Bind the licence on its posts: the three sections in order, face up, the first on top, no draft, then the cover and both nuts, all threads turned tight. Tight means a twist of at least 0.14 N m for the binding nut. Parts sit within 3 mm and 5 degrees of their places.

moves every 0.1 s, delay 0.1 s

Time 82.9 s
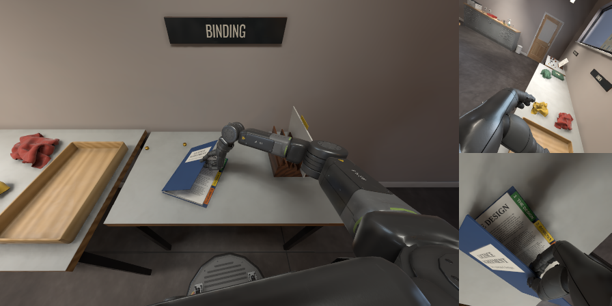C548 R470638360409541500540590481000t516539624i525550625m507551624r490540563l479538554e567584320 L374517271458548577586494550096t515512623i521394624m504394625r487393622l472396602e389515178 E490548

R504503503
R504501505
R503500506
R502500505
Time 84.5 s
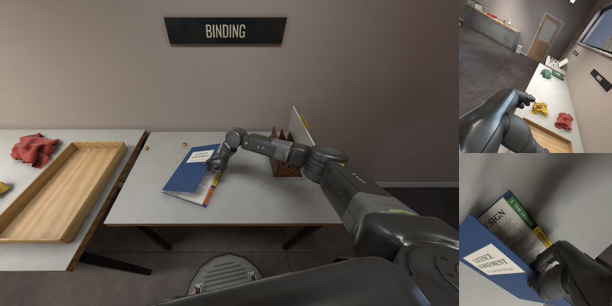C548 R473645360408539501538591482000t516539624i525550625m507551624r490540563l479538554e569588318 L374517271458547577586494550096t515512623i521394624m504394625r487393622l472396602e389515178 E490548

R505511499
R504508499500500501500
hold
hold
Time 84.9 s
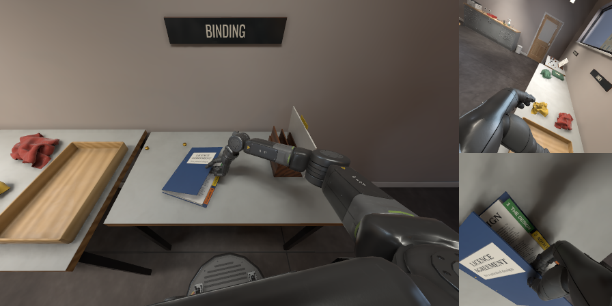C548 R475648360407538501537591482000t516539623i525550625m507551624r490540563l479538554e570590317 L374517271458547577586494550096t515512623i521394624m504394625r487393622l472396602e389515178 E490548

hold
R502501500503499495500t503526488i495487494m498488493
R503504499506497490500t501509497i498495498m499496498
R505507498509495484500t500499500i501500500m501500500
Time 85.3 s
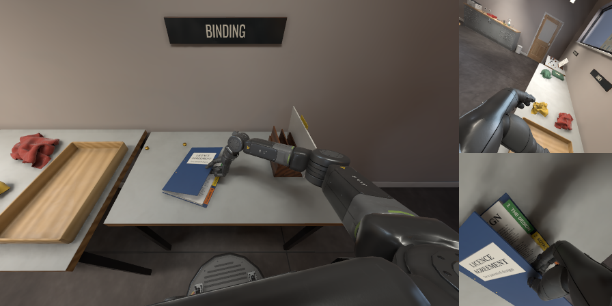C548 R475649360410543501543589486000t514539623i522551625m504552625r490540563l479538554e569588318 L374517271458548577586494550096t515512623i521394624m504394625r487393622l472396602e389515178 E490548

R506510496510495480500t501498500i502501500m503501500
R505513498508496478500t500498500i501501499m501501499
R504515498504498479500t500498500i500501499m501502499
R510513497501500485500t500495500i500506500m501507500r500500501l500500501
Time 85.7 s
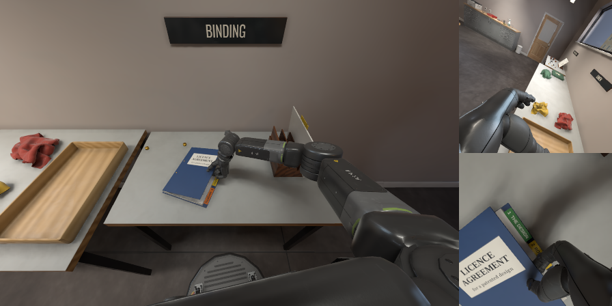C548 R477655359425566502566575498004t516535624i525554625m507554624r490540563l479538554e562584321 L374517271458547577586494550096t515512623i521394624m504394625r487393622l472396602e389515178 E490548

R516506495500500490500t500491500i500512500m500510501r500500502l500500502
R518490495500500493500t499491500i500512499l500501504
R512474496500500494500t499497501i499510499r500500502
R506470498499500495500t500501500i498505499m499502500l500501503
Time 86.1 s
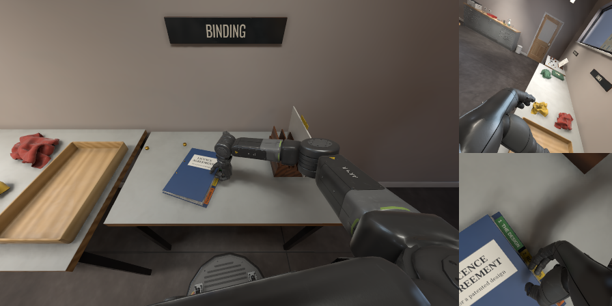C548 R483653357433574502574567498024t515526624i525567625m507563625r490540565l479539558e563581322 L374517271458547577586494550096t515512623i521394624m504394625r487393622l472396602e389515178 E490548

R503475499499500496500t500503500i499499500
R500485499i500496501r500501501
R500494500500500499500l500500501
hold
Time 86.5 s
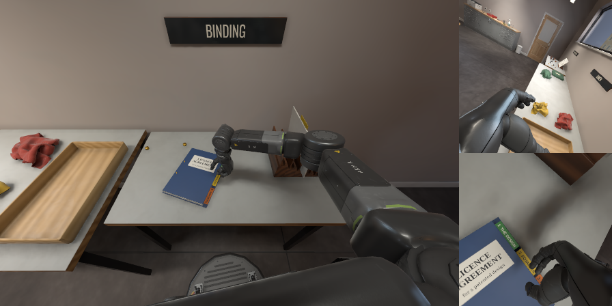C548 R484647356436577502577564497021t515529624i524566625m506564625r490540566l479539559e563577323 L374517271458548577586494550096t515512623i521394624m504394625r487393622l472396602e389515178 E490548

hold
Ri500499500
B501500502
B503501510
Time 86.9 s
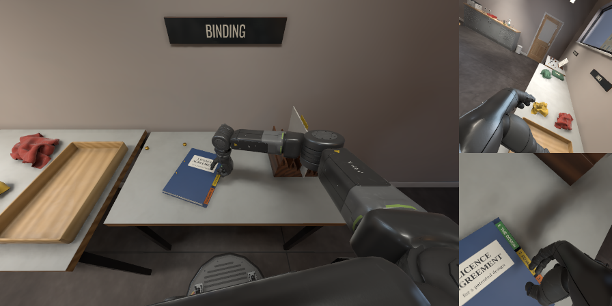C548 R484646357436577502577564497020t515529624i524564625m506564625r490540566l479539560e563577323 L374517271458547577586494550096t515512623i521394624m504394625r487393622l472396602e389515178 E490548

R501500500 B506502521
B510503532
B513504542
B516505551
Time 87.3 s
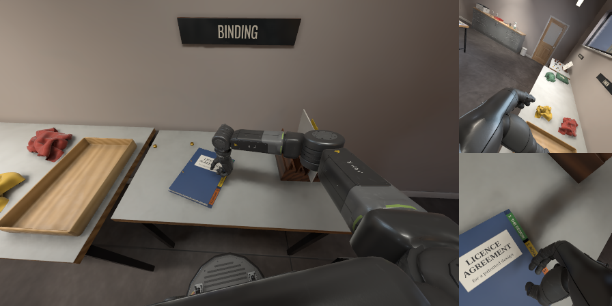C548 R484646357436577502577564498020t515529624i524564625m506564625r490540566l479539560e563577324 L374517271458547578586494550096t515512623i521394624m504394625r487393622l472396602e389515179 E490548

B518506559
B520506567
B522507572
B523508577
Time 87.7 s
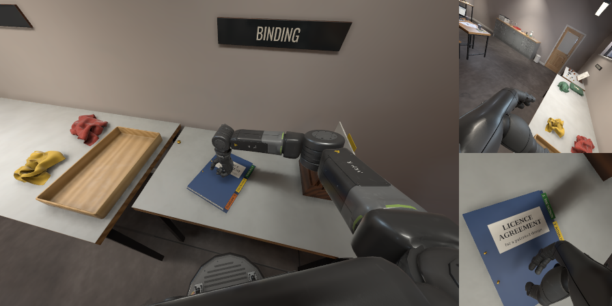C548 R483647356436577502577564497020t515529624i524564625m506564625r490540566l479539560e566577320 L374517271458547578586494550096t515512623i521394624m504394625r487393622l472396602e388515180 E490548

B524509581
B525509583
B525508582
B525508581
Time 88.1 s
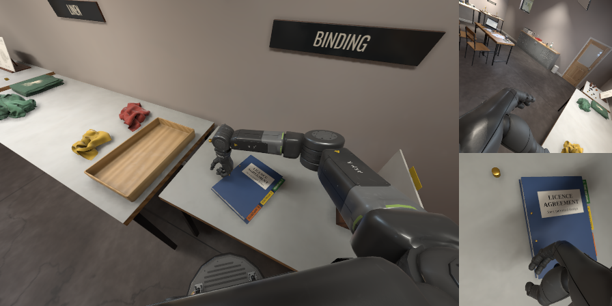C548 R484647356436577502577564497020t515529624i524564625m506564625r490540566l479539560e563577323 L374517271458547578586494550096t515512623i521394624m504394625r487393622l472396602e389515178 E490548

B523508578
B522508573
B520507568
B518506559
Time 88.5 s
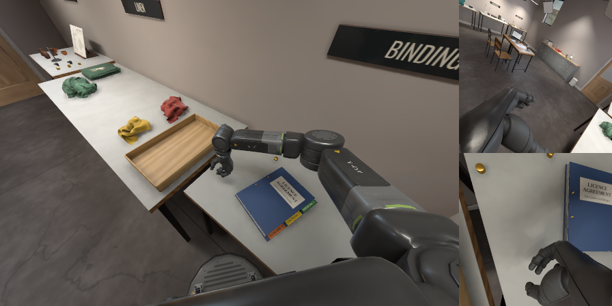C548 R484647356436577502577564497020t515529624i524564625m506564625r490540566l479539560e563577323 L374517271458548577586494550096t515512623i521394624m504394625r487393622l472396602e389515178 E490548

B516505552
B513504542
B509502532
B506501522
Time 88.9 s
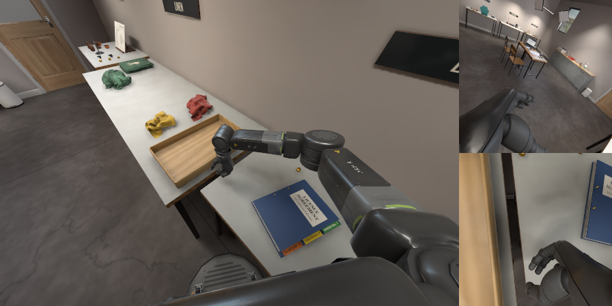C548 R484647356436577502577564497020t515529624i524564625m506564625r490540566l479539560e564577323 L374517271458548577586494550096t515512623i521394624m504394625r487393622l472396602e389515178 E490548

B503501511
hold
hold
hold
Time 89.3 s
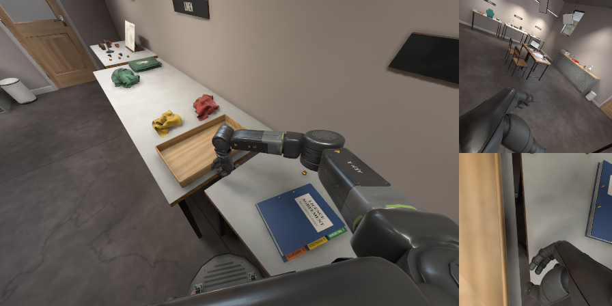C548 R484647356436577502577564497020t515529624i524564625m506564625r490540566l479539560e563577323 L374517271458548577586494550096t515512623i521394624m504394625r487393622l472396602e389515178 E490548

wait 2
E495501
E476504
E445509
E415514
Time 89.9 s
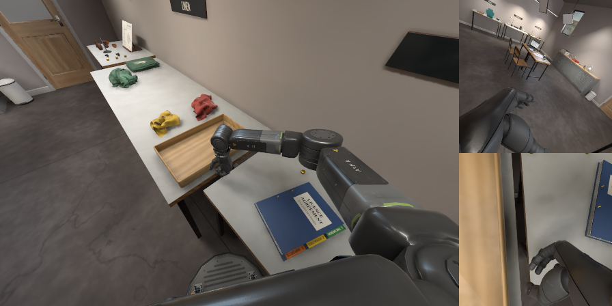C549 R478646356436577499577564501020t515529624i524564625m506564625r490540566l479539560e559577326 L373517265455548575584494554096t515512623i521394624m504394625r487393622l472396602e392515173 E487548

E398517
E402516
E428511
hold
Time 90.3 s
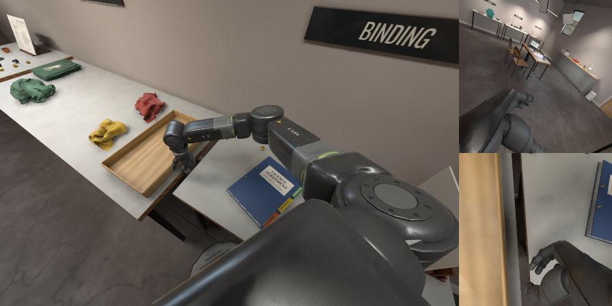C552 R432645338441577474570564530020t515529624i524564625m506564625r490540566l479539560e518576343 L369516215429547552557494582096t515512623i521394624m504394625r487393622l472396602e422514137 E465552

hold
hold
hold
hold
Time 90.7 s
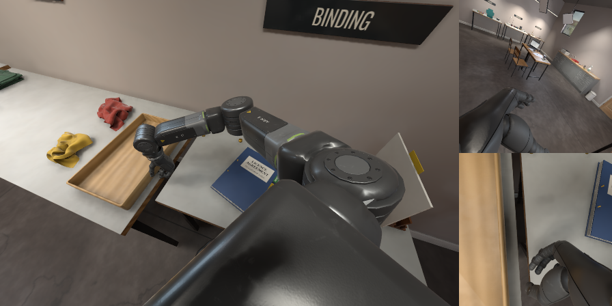C553 R422645332444577469567564537020t515529624i524564625m506564625r490540566l479539560e507576344 L372516202424547545549494587096t515512623i521394624m504394625r487393622l472396602e432514130 E459553

hold
R501500500499501500500t500499500i500501500m500501500
R502501497496504502500t500494500i500506500m500505500
R503502493491507503500
R505503488485512505500t500496500m500504500
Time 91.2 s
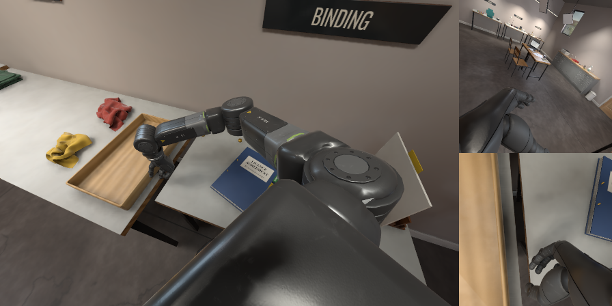C553 R422645329440573467567568528030t515524624i524569625m506569625r490540566l479539560e509577344 L372516202424547545549494587096t515512623i521394624m504394625r487393622l472396602e432514130 E459553

R506503485481517507500
R506502484478521508500
R506499484477522507500
R505496486476522506500
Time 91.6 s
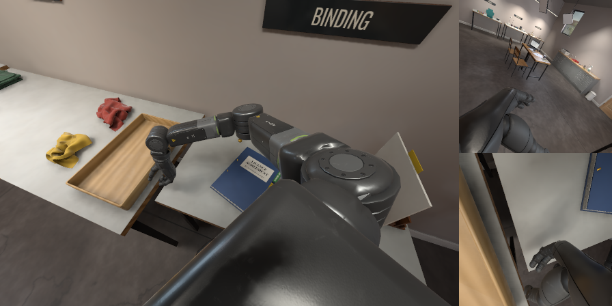C553 R423646324426558466564577493031t515524624i524570625m506570625r490540566l479539560e518584345 L372516202424547545549494587096t515512623i521394624m504394625r487393622l472396602e432514130 E459553

R503493489477523506500
R502492494477523505500
R502490497477523505500
R501489501477524504500
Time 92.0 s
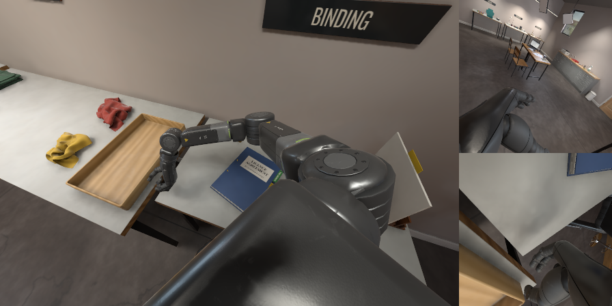C553 R424642321413544476550572452031t515524624i524570625m506570625r490540566l479539560e528590344 L371516202424547545549494587096t515512623i521394624m504394625r487393622l472396602e432514130 E459553

R500488503477524503500
R500487507478524503500
R500487510478524503500
R500487514478525502500
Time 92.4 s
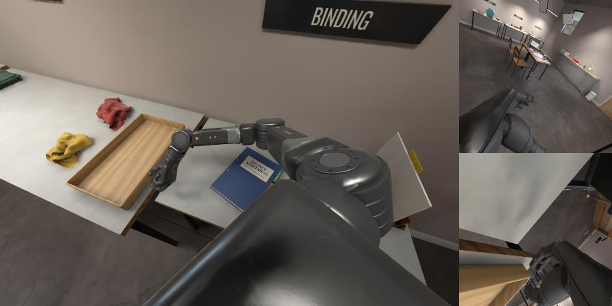C553 R423637323407536494526554420031t515524624i524570625m506570625r490540566l479539560e536594342 L371516202424547545549494587096t515512623i521394624m504394625r487393622l472396602e432514130 E459553

R500488517478525502500
R500489520478525502500
R501490523479525502500
R502490527479525501500
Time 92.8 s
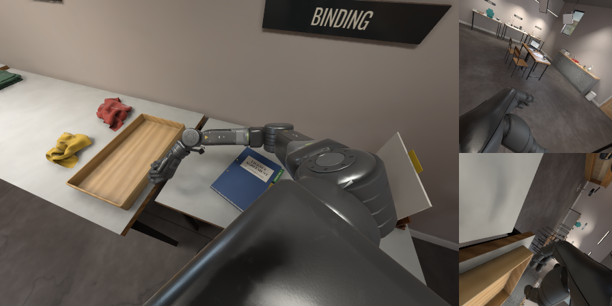C553 R423632333408536519490524403031t515524624i524570625m506570625r490540566l479539560e543597340 L371516202424547545549494587096t515512623i521394624m504394625r487393622l472396602e431514130 E459553

R502491530479525501500
R503492533479526501500
R504494534480526501500
R506495537480526501500
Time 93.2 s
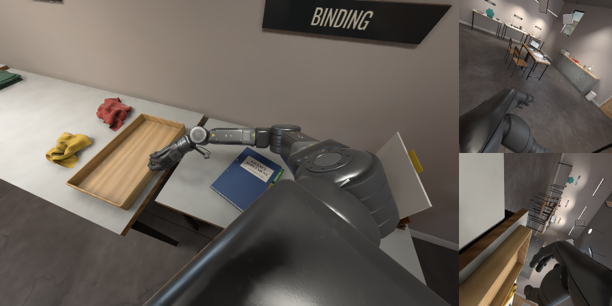C553 R425630345417542536460500408031t515524624i524570625m506570625r490540566l479539560e548596340 L371516202424547545549494587096t515512623i521394624m504394625r487393622l472396602e431514130 E459553

R508497539480526501500
R510499541481526501500
R510500541481527501500
R510501540482526501500
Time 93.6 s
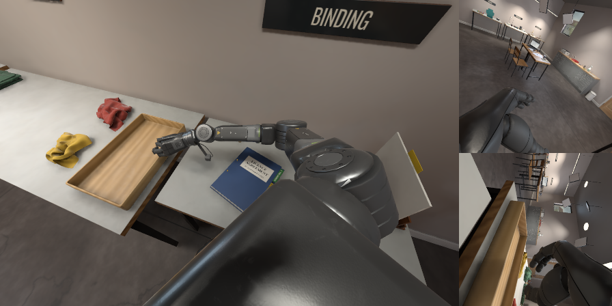C553 R428630360432553551431477431031t515524624i524570625m506570625r490540566l479539560e551591343 L371516202424547545549494587096t515512623i521394624m504394625r487393622l472396602e431514130 E459553

R512502539483524501500e494449525
R515504540483524500500e493458518
R518507543483526500500e493468512
R520508545482528500500
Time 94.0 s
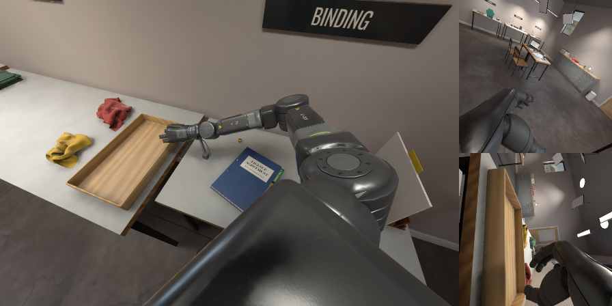C553 R435631376450565557414464465031t515524624i524570625m506570625r490540566l479539560e549574350 L371516202424547545548494587096t515512623i521394624m504394625r487393622l472396602e431514130 E459553

R521509544482528500500
R522510543482528499500
R523512541482528499500
R523513539482528499500
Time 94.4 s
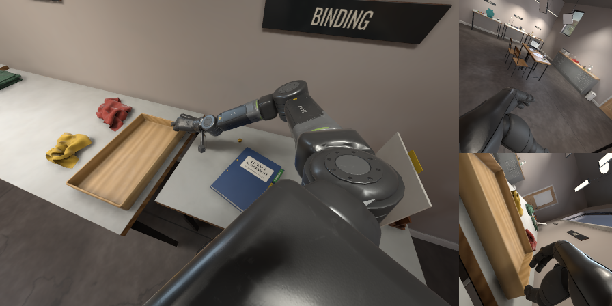C553 R444636393471579554408461508031t515524624i524570625m506570625r490540566l479539560e546567353 L371516202424547545548494587096t515512623i521394624m504394625r487393622l472396602e431514130 E459553

R523514536482528499500e485485504
R522513533482527499500e482484504
R522514530481527499500e481485503
R520515526480527499500e477486502
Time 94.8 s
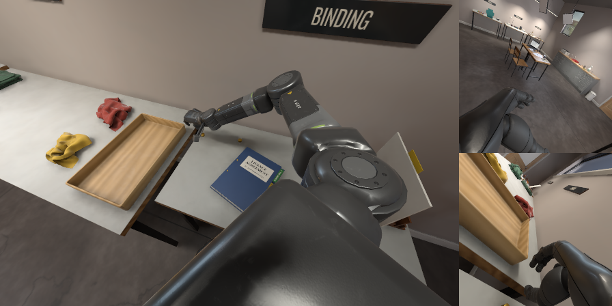C553 R454642406490591540419469550031t515524624i524570625m506570625r490540566l479539560e540562354 L371516202424547545548494587096t515512623i521394624m504394625r487393622l472396602e431514130 E459553

R517516521479526499500e476491501
R512515516479524499500e478497499
R508514509479521500500e481505499
R503511504481517501500e486510498
